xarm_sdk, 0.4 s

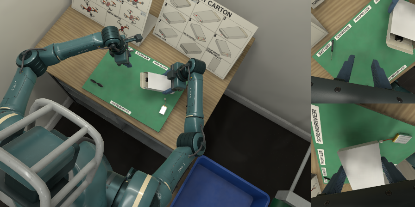R 544 -100 79, -22 49 -85, -91 -41 -1, 73. L 549 77 157, 12 -18 -98, -87 -49 -2, 38. Base. Camera 106 -243 1242, 27 12 -95, 41 -91 1
right.set_servo_cartesian([543.7, -100.0, 78.9, -179.6, 32.2, -65.3])
right.set_gripper_position(566)
left.set_servo_cartesian([548.6, 76.7, 157.4, -178.8, -12.5, -60.8])
left.set_gripper_position(295)
base.move(0.0, 0.0, 0.0)

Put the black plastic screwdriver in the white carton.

right.set_servo_cartesian([545.8, -103.6, 81.8, -179.5, 38.6, -65.3])
right.set_gripper_position(546)
left.set_servo_cartesian([612.6, 144.9, 111.2, -179.5, -23.8, -56.4])
base.move(0.0, 0.1, 0.0)
